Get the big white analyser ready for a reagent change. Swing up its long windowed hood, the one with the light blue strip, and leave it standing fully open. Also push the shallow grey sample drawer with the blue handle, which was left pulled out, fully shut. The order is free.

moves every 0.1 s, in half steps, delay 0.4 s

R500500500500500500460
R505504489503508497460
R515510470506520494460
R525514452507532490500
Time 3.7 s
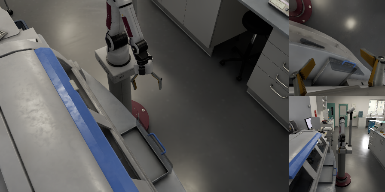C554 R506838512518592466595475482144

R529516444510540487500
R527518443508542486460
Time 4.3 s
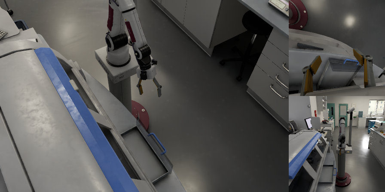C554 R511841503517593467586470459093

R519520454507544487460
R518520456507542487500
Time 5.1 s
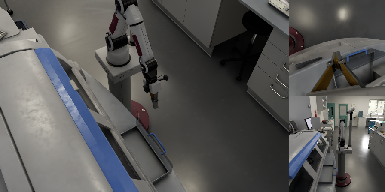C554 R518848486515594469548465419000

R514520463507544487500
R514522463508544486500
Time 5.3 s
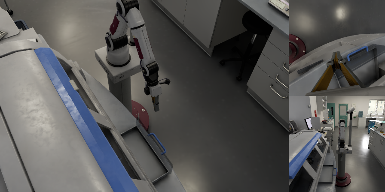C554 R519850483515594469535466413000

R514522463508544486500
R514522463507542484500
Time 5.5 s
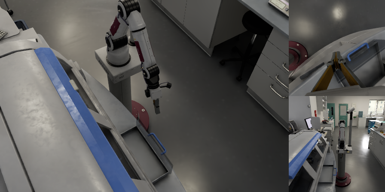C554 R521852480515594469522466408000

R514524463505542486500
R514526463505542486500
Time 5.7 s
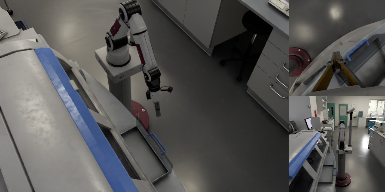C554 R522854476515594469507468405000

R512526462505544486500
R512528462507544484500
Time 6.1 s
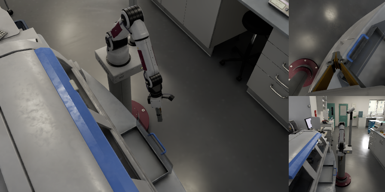C554 R524858470515594470480473406000

R512532459507542487500
R512536456505542486500
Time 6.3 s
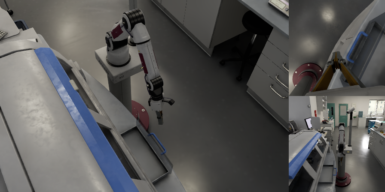C554 R525860466515594469466476409000

R511538455505542486500
R506540453505542486500
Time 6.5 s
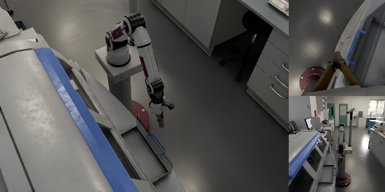C554 R526863463516594470453480414000

R502540455507542487500
R498532465504532490500
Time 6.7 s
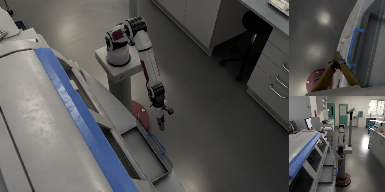C554 R528866459515594470441484420000

hold
R500506494500506497500
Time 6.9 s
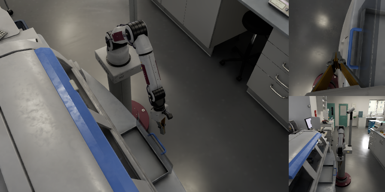C554 R528870455516594470431489429000

hold
hold
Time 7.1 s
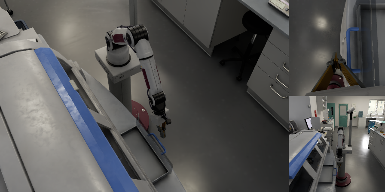C554 R528873451515594470423493437000

R497500497499500501500
R486504489497502503500
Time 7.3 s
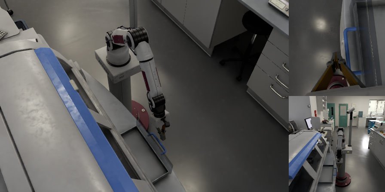C554 R528874450515594470421493439000

R470510479499502504500
R453512468497504506500
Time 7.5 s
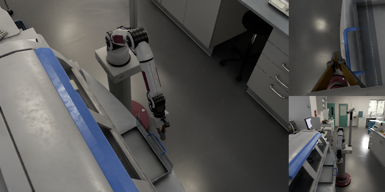C554 R528874450516594470421494439000

R444510463497504506500
R437506456496506507500
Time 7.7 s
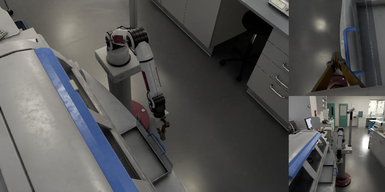C554 R528874450515594469421493440000

R434504456494506509500
R431502453494506509500
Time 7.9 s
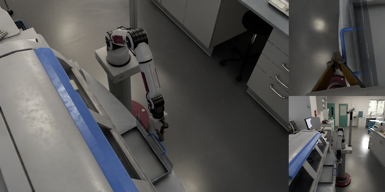C554 R524875447513594469420491440000

R431500453493504507500
R431500453493504507500
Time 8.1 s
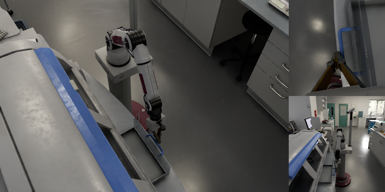C554 R519876443511594468420489442000

R434500456493504507500
R440500459494506509500
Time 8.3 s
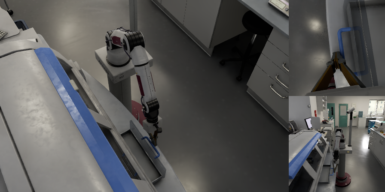C554 R513876439508594466419486443000

R447500463496504507500
R459502471496504507500
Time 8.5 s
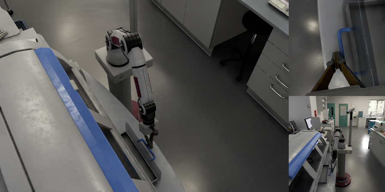C554 R507876435506593464418483444000

R464500477
R471500481497502503500
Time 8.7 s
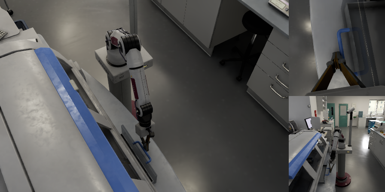C554 R501876431503592462418481446000

R476500485497502503500
R487500490
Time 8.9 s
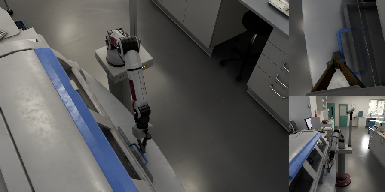C554 R497876428501592461418478447000

R490500493
R491500494
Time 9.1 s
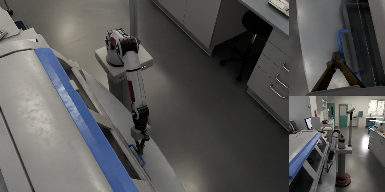C554 R494876427500592460418477448000

hold
hold
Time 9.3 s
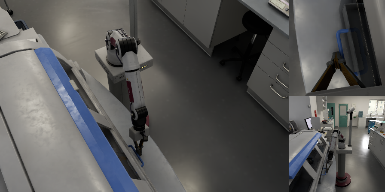C554 R493876426499592460418476448000

R504476504496502493500
R513450513491506483500
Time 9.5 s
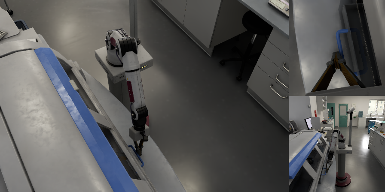C554 R493876426499591460418476448000

R516414521484512473500
R513398524480516469500
R502396521477518469500
R493402513474520472500
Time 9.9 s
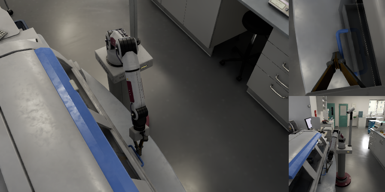C554 R494875427500591459417477449000

R485408507474522475500
R480412503471526478500
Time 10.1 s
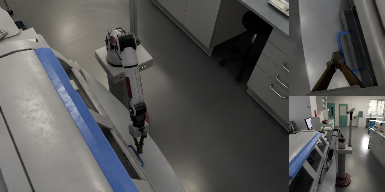C554 R495867428506588454413482454000

R473414499471528481500
R467418496469532484500
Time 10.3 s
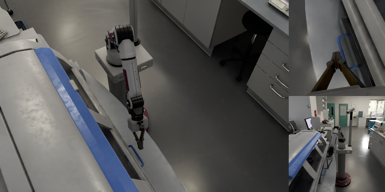C554 R495857430512584447409487460000

R463418492467534488500
R462426491469534492500
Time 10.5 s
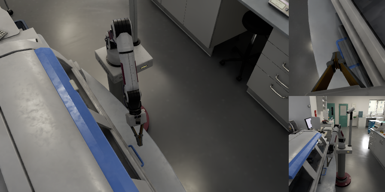C554 R494849431514578439406491467000

R460428486469534495500
R457430484469536498500
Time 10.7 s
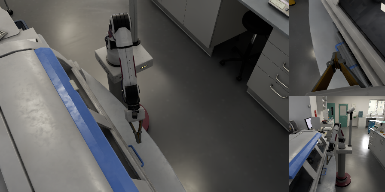C554 R492842431513572431403495476000

R456434482472536500500
R453436480473538502500
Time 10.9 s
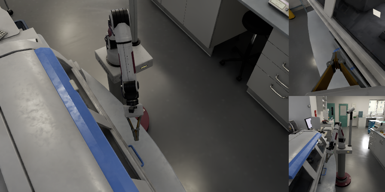C554 R488834430508564423401497487000

R450438477475540503500
R449438473476542505500
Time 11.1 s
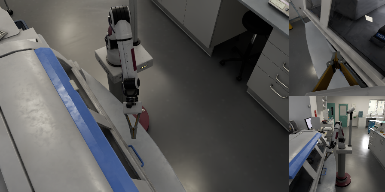C554 R485828429501556417400498497000

R446442470477542503500
R444444468477542503500
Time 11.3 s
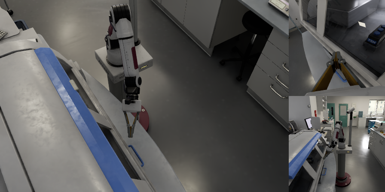C554 R481822427491549413400498509000

R440448464480544503500
R439450463482544502500
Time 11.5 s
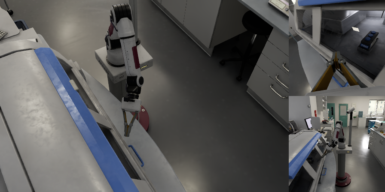C554 R476816425480542412402498521000

R440454461483542497500
R444458466483538497500
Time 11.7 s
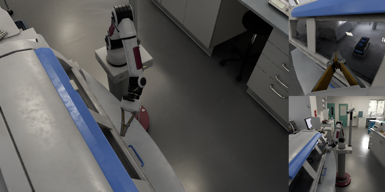C554 R471811422469536412406499533000

R454458470487528499500
R466458478492516500500
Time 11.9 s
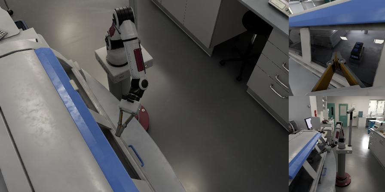C554 R466806419457531415411501546000

R477454486496508499500
R489456492
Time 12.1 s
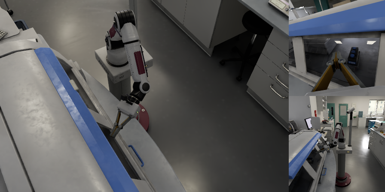C554 R461802415447527420417504556000

R497452497
R504446501
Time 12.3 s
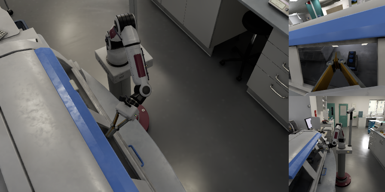C554 R457799413440525424423507563000

R506424503
R506414503
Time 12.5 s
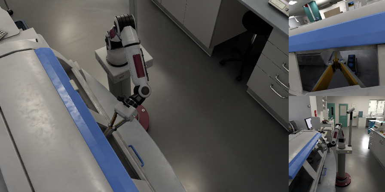C554 R455795412439524425424508564000

R506420503
R509438506
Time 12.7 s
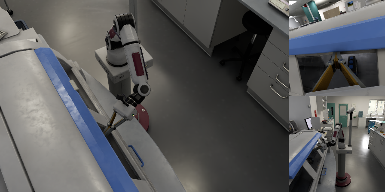C554 R455793412439526425424508565000

R526472517
R551504533496498504500
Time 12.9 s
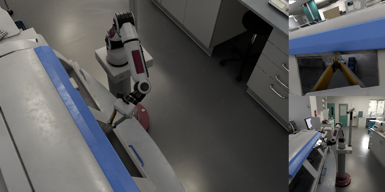C554 R455787412439526425424508565000

R576542548496496504500
R589568555497494503500
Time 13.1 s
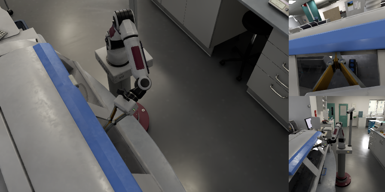C554 R456782412439526425424508565000

R591578558497492500500
R591582558497490500500
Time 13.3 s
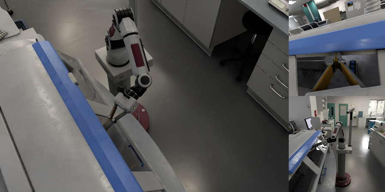C554 R458779414439525425424508565000

R584590557496488501500
R580598552496490501500
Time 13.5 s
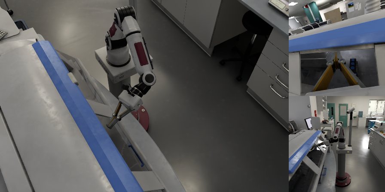C554 R465783418440523424423508563000

R569604547497492500500
R560614539500494500500
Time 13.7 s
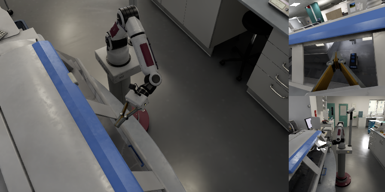C554 R473790424442523422421509561000

R544622532500496500500
R534628522
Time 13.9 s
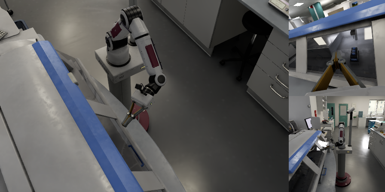C554 R481798429445521419419509558000

R519618512
R509602506
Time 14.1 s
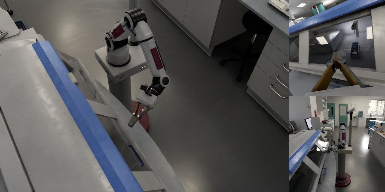C554 R487807433447520418418510556000

R501568501
R500536500
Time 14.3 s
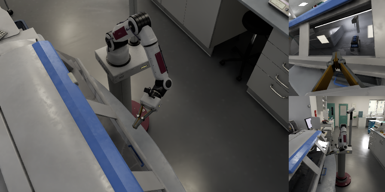C554 R491818436447520417417509555000

hold
hold
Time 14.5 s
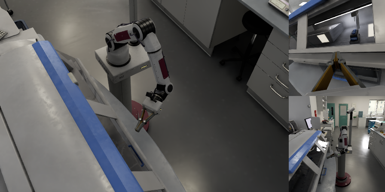C554 R493829437447520417417509555000

hold
R480506489
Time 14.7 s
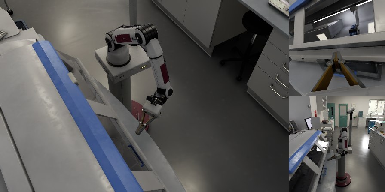C554 R493835437448520417417509555000

R460510475
R440512464
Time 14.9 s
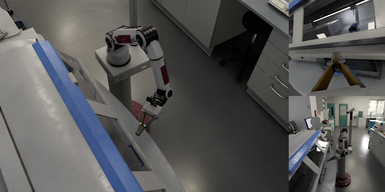C554 R493835437448520417417510555000

R437506461
R439494463
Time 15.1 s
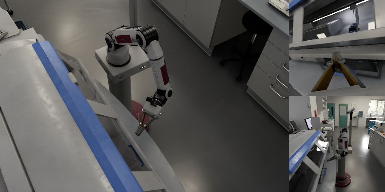C554 R492836436448520417417510555000

R450480468500498500500
R474466483
